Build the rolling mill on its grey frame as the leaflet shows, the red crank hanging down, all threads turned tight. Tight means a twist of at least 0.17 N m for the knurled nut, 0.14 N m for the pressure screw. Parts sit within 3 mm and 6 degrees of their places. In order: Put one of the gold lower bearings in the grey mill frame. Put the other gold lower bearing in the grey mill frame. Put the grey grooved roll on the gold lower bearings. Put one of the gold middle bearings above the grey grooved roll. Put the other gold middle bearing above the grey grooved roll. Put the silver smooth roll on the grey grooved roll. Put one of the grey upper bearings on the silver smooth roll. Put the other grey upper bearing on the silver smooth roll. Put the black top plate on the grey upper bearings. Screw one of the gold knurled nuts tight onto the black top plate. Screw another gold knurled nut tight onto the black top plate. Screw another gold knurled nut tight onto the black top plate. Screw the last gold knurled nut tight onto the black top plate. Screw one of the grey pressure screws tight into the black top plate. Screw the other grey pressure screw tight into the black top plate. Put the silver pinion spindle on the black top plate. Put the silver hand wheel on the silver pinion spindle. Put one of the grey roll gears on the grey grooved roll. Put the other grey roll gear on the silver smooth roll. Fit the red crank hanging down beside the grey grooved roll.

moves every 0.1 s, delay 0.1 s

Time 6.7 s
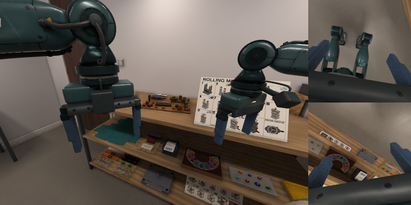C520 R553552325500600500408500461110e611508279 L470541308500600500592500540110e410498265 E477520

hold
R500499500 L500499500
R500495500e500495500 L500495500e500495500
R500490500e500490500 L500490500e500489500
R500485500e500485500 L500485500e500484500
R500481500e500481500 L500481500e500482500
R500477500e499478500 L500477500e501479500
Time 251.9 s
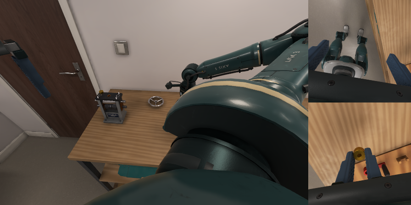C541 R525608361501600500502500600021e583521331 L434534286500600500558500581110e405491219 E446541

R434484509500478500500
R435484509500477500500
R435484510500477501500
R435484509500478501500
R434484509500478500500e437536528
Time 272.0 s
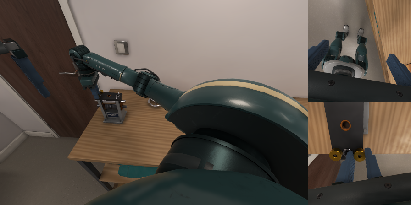C541 R421597376500600501505501400021e488560348 L434534286500600500558500581110e405491219 E446541

hold
hold
R500500500500500500500
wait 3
R500500500500500500510
R500500500500500500508
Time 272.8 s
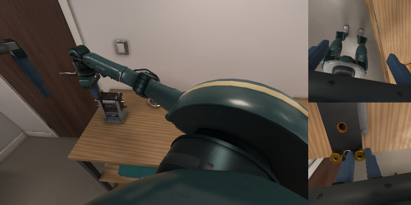C541 R421597376500600501502501400021e488560348 L434534286500600500558500581110e405491219 E446541

hold
hold
R500500500500492500500
R500501500500470500500
R500501499500451500500
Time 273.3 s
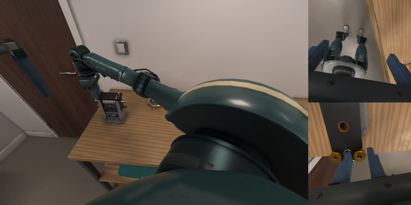C541 R421597376500600501522501402029e489560348 L434534286500600500558500581110e405491219 E446541

R500500499500444500500
R500500500500443500500
R500499501500442500500
R500500500500442500500
R500500500500443500500
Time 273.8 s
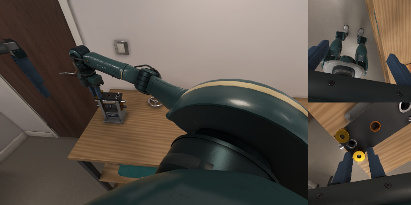C541 R421597376500600501596500473029e490557350 L434534286500600500558500581110e405491219 E446541

R500500500500443500500
R500500500500442499500
R500500500500442499500
R499499500500443500500
R500500501500442500500
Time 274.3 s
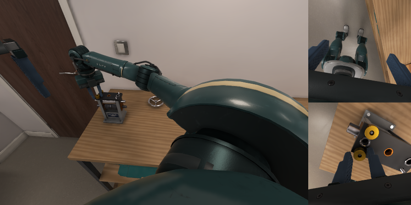C541 R421597376501600501569499572029e491554351 L434534286500600500558500581110e405491219 E446541

R500500500500442500500
R500500500499442500500
R500500500499443500500
R500500500500443500500e500501500
R500500500500443500500
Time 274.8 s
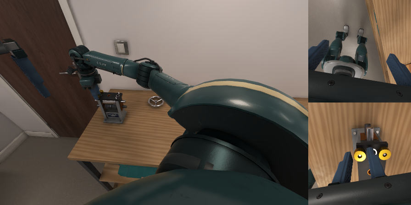C541 R421597376501600501469499595029e491552352 L434534286500600500558500581110e405491219 E446541

R500500500500442499500
R500500500500442500500
R500500500500442500500
R500500500500442500500
R500500500500443500500
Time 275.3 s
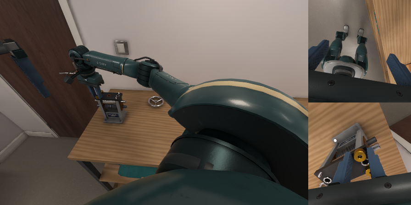C541 R421597376501600501401500516029e492550352 L434534286500600500558500581110e405491219 E446541

R500500500500443499500
R500499500500442499500
R500500500500442500500
R500500500500450500500
R500500500500471500500
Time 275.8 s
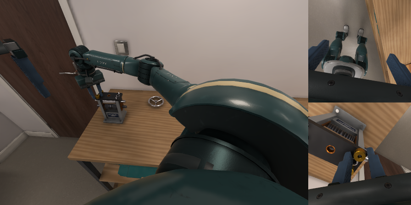C541 R421597376500600501436501423029e492549353 L434534286500600500558500581110e405491219 E446541

hold
R500500500500499500500
hold
R500500500500507500481
R500500500500527500500
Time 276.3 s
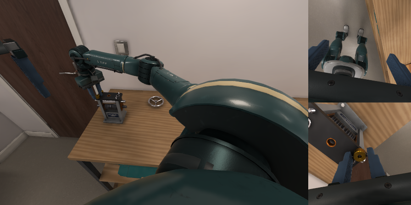C541 R421597376500600501439501420024e492548353 L434534286500600500558500581110e405491219 E446541

R500500500500545500500
R500501500500552500500
R500501500500553500500
R500501500500554501500
R500501500500554501500
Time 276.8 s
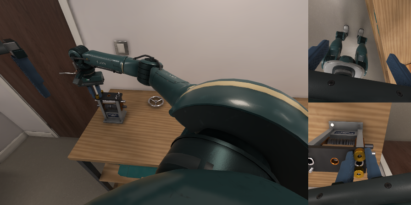C541 R421597376501600501400501501021e492549352 L434534286500600500558500581110e405491219 E446541

R500501500500554501500e499507499
R500501500500553501500
R500501500500553501500
R500501500500553501500
R501501500500554500500
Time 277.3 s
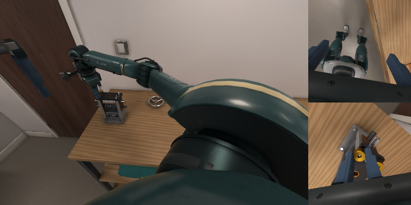C541 R421597376500600501447499585021e491552352 L434534286500600500558500581110e405491219 E446541

R501501500500554500500
R501501500501554500500
R501501499501553500500
R501501499500553500500
R501501499500553500500
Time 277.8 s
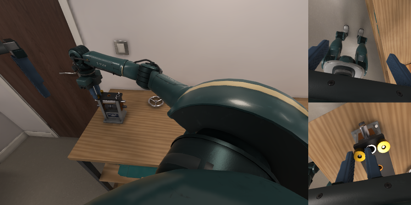C541 R421597376501600501543498590021e491553351 L434534286500600500558500581110e405491219 E446541

R501501499500554500500
R501501499500554500500e498508497
R501501499500554500500
R501501499500553501500
R501501499500553501500
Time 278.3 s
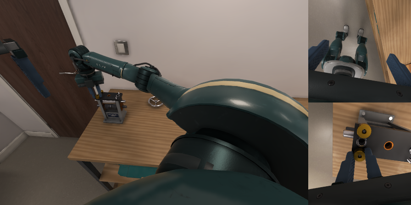C541 R421597376501600502599499511021e490556350 L434534286500600500558500581110e405491219 E446541

R500501499499553500500
R500501499499554500500
R500501499500553500500
R500501499500553500500
R500501499500553501500
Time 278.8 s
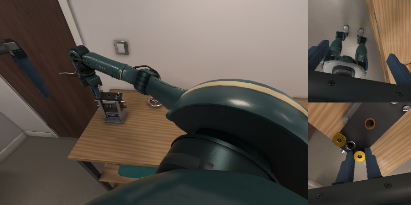C541 R421597376501600501563500422021e489558349 L434534286500600500558500581110e405491219 E446541

R500501499500553501500
R500501499500547500500
R500501499500527500500
R500501499500509500500
hold
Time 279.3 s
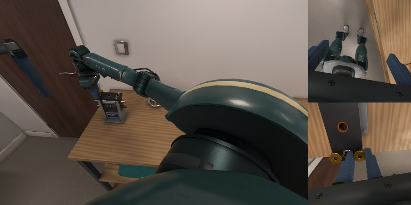C541 R421597376500600501503501400021e489560348 L434534286500600500558500581110e405491219 E446541

hold
R500501499500499500510
R500501499500499500507
hold
hold
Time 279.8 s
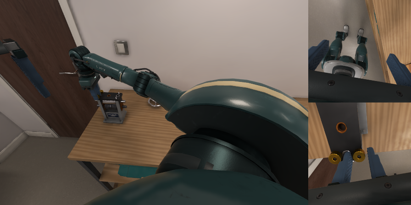C541 R421597376500600501504501400028e489560348 L434534286500600500558500581110e405491219 E446541

R500500501500493500500
R500500501500471500500
R500500500500451500500
R500499500500443500500e501497502
R500499500500442500500
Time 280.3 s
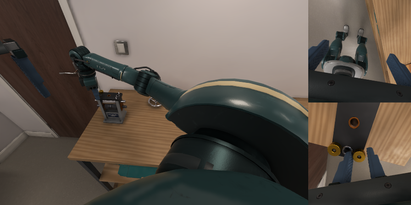C541 R421597376500600501561501421028e489558349 L434534286500600500558500581110e405491219 E446541

R500500500500443500500
R500500500500443499500
R500500500500442499500
R499500500500442500500
R500500500500442500500
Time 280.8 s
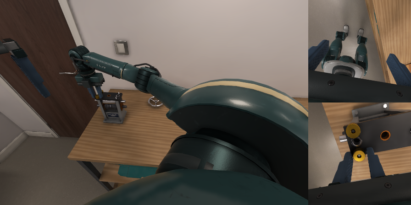C541 R421597376501600501599499517028e490555350 L434534286500600500558500581110e405491219 E446541

R500500500500443500500
R500499500500443500500
R500500500500442499500
R500500500500442499500
R500500500500442499500
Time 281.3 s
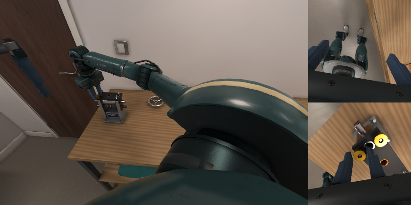C541 R421597376501600502532498595028e491553351 L434534286500600500558500581110e405491219 E446541

R500500500499442500500
R500500500499443500500
R500500501500443499500
R500499501500442500500
R500500500500442500500
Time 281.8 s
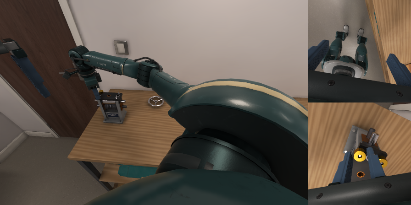C541 R421597376501600501431499572028e492550352 L434534286500600500558500581110e405491219 E446541

R500500500500442500500
R500500499500442499500e499500500
R500500500500443499500
R500500500500442499500
R500500500500442500500
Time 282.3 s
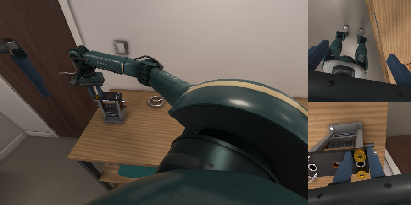C541 R421597376501600502404501472028e492549352 L434534286500600500558500581110e405491219 E446541

R500500500500443500500
R500500500500449499500
R500500500500471499500
R499500500500491500500
hold
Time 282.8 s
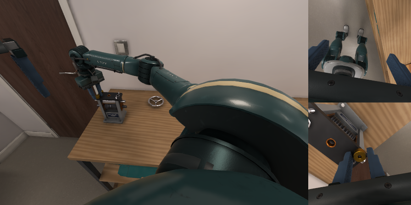C541 R421597376500600502443501418028e492548353 L434534286500600500558500581110e405491219 E446541

R500500500
R500500500500507500482
R500500500500526500500
R500500500500544500500
R500500499500552501500
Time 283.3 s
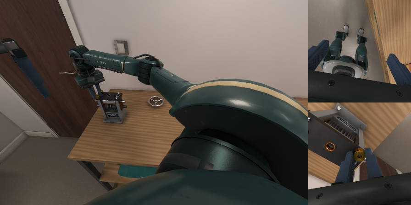C541 R421597376501600502418501443021e492549352 L434534286500600500558500581110e405491219 E446541

R500500499500553501500
R500500499499552501500
R500500499499553501500
R500500499500553501500
R500500499500553501500e499506499
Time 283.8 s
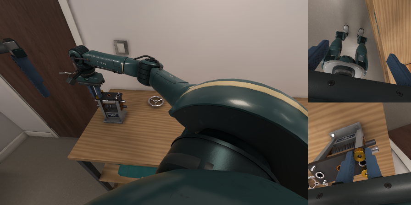C541 R421597376501600502407500537021e492550352 L434534286500600500558500581110e405491219 E446541

R500500499500553501500
R500500499500553501500
R500500499500552501500
R500500499500552501500
R500500499500553501500
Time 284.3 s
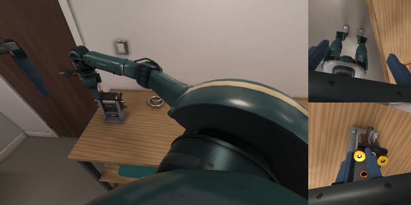C541 R421597376501600501480499598021e491552351 L434534286500600500558500581110e405491219 E446541

R500500499500553501500
R500500499500553501500
R500500499500553500500
R500500499500552500500
R500500499500552500500e498507497
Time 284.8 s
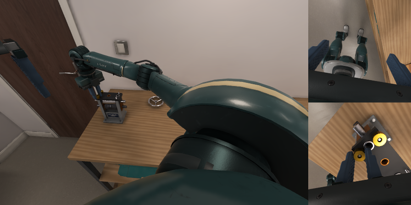C541 R421597376501600501571499570021e491554351 L434534286500600500558500581110e405491219 E446541

R500500499500553501500
R500500499500549501500
R500500500500539500500
R500500500500529500500
R500500500500525500500
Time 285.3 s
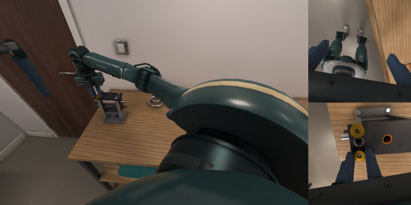C541 R421597376501600502600499498021e490556350 L434534286500600500558500581110e405491219 E446541

R500500499500525501500
R500500499500525501500
R500500500500523500500
R501500501500516500500
R501500500500511500500
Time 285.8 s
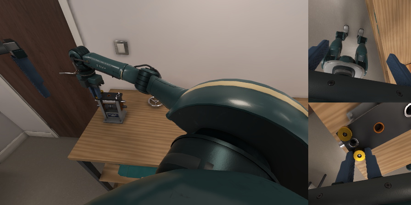C541 R421597376500600502591500458021e490557350 L434534286500600500558500581110e405491219 E446541

R500500500500498500500
hold
hold
hold
hold
R500500500500509500500
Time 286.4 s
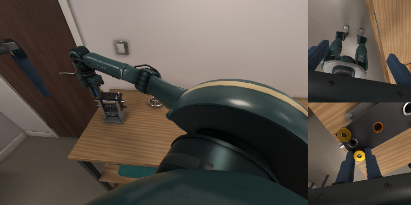C541 R421597376500600502591500459021e490557350 L434534286500600500558500581110e405491219 E446541

R500500500500520500500
R500500500500525500500
R500500500500526500500
R500500500500526500500
R501500500500524500500
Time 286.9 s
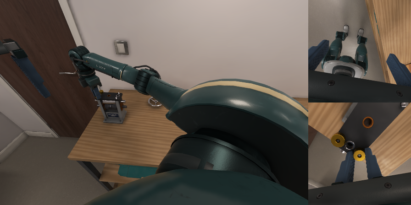C541 R421597376501600502567501426021e489558349 L434534286500600500558500581110e405491219 E446541

R501500500500515500500
hold
R501500500500501500500
hold
R500500500500500500510
hold
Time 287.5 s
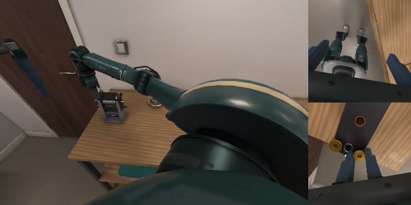C541 R421597376500600501556501417021e489558349 L434534286500600500558500581110e405491219 E446541

hold
R500500500
hold
R500497500
R500493500
R500491500
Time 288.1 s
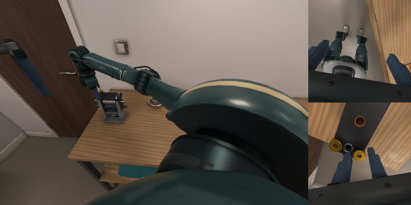C541 R421596376501600502556501417031e489557349 L434534286500600500558500581110e405491219 E446541

R500491499
R500491500
R500492500
R500495500
hold
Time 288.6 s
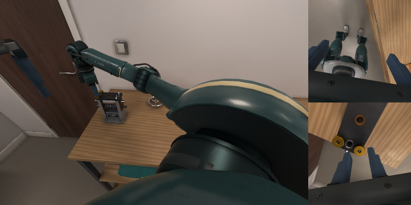C541 R421592376500600502556501417031e489556350 L434534286500600500558500581110e405491219 E446541

hold
hold
R506500498500497500500
R514499497500493500500
R527498495500487500500e531502514
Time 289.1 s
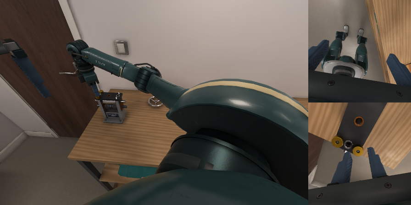C541 R424592375500600502560501420031e492557351 L434534286500600500558500581110e405491219 E446541

R539497493500481500500e547496519
R552500490499475500500e561491520
R560502488499471499500e567494514
R563505487499470499500e568497507
R562507488499470500503e567495501
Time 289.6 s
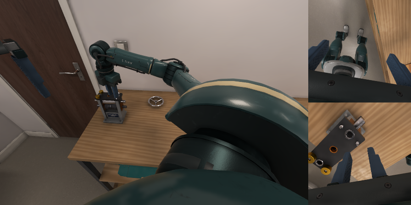C541 R451592370500600502590501456031e524554359 L434534286500600500558500581110e404491219 E446541

R562510488499470499500e568492495
R562512488499470499500e565485490
R562514488500470499500
R562515488500470500500
R562515488499470500500
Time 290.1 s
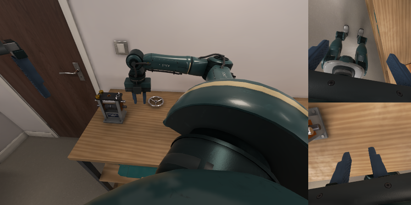C541 R485599363500600501599500511034e560545352 L434534286500600500558500581110e405491219 E446541

R562515488499471499500
R561515488500471499500
R561514488500471500500e538459459
R561514488500470500500
R561515489500470500500
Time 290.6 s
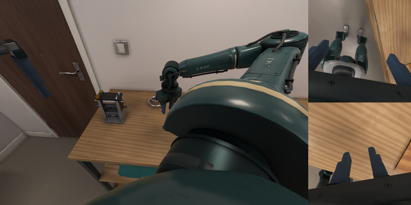C541 R519607356500600501579500562034e583522331 L434534286500600500558500581110e405491219 E446541

R562515489500470499500
R561515489500470499500e515475461
R561515488500470499500e512481464
R561515488500470499500e509485468
R561516489500470499500e507490472
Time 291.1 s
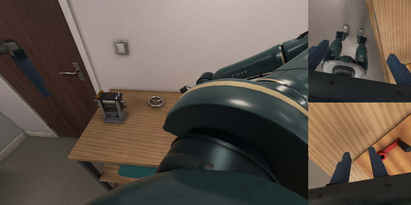C541 R552616350500600501534499594034e591509311 L434534286500600500558500581110e405491219 E446541

R561518489500471500500e507496476
R560520488500471500500e508503480
R557523489500472499500e509509485
R550524490500475499500
R542522491499478499500e504511500
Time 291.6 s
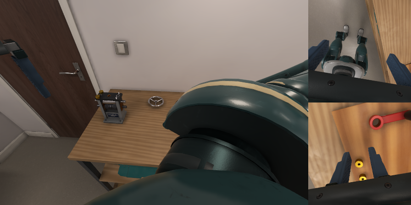C541 R583627344499600501484499599034e595512300 L434534286500600500558500581110e405491219 E446541

R531516494499484499500e502507502
R520510496500490499500
R509505498500495500500
hold
R500500500
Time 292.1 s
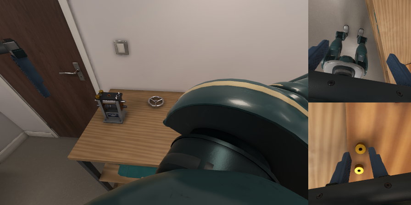C541 R593632341500600500467500595034e596515300 L434534286500600500558500581110e405491219 E446541

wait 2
R500502501
R500504501
R500507502
R500509502501500499500
R500510501
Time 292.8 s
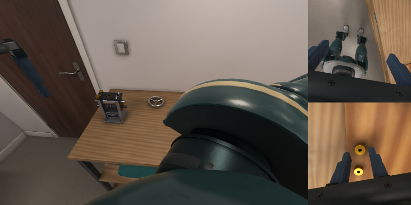C541 R593635342500600500468500595034e596516302 L434534286500600500558500581110e405491219 E446541

R500510500
R500508500
R500505500
hold
hold
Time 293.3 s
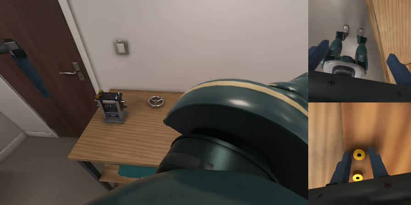C541 R593639342500600501467500595034e596518305 L434534286500600500558500581110e405491219 E446541

R500500500500500500474
hold
hold
hold
hold
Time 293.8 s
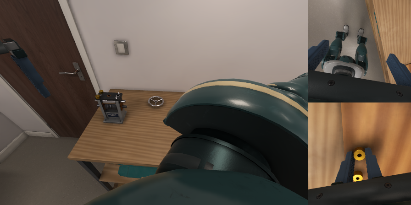C541 R593639342500600501467499595021e596518305 L434534286500600500558500581110e405491219 E446541

hold
R498495501
R493490502500498500500
R483485505499496500500
R471482509499494500500
R458481513500490500500e492488510
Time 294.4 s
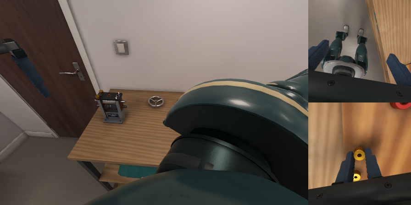C541 R587634344501600500464500593021e594514306 L434534286500600500558500581110e405491219 E446541

R448480515500488500500e492492513
R443480516500487500500e492496516
R441481517500487501500e492501519
R441482518500487501500e493507521
R441482517500487500500e492511524
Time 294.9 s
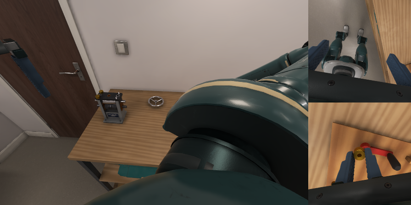C541 R558623353501600500443500582021e590512315 L434534286500600500558500581110e405491219 E446541

R441482517500486500500e491515527
R441482517500486501500e489519529
R441481518500487501500e485524532
R441482518500487500500
R441482517500487500500
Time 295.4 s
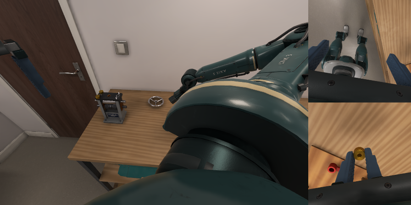C541 R526613362501600500424500565021e583524332 L434534286500600500558500581110e405491219 E446541

R441481517500487501500
R441481517500486501500
R442482517500486500500
R442482517500487500500
R441482517500487500500
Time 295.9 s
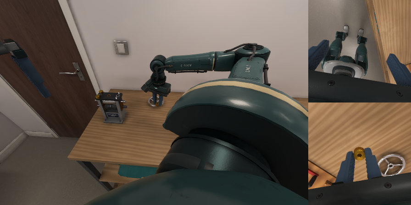C541 R494603372500600500410500544021e562543351 L434534286500600500558500581110e405491219 E446541

R442482517501486500500e444525522
R442482517501486500500e439516518
R441483517501487501500
R443486516500487501500
R452491514500489500500
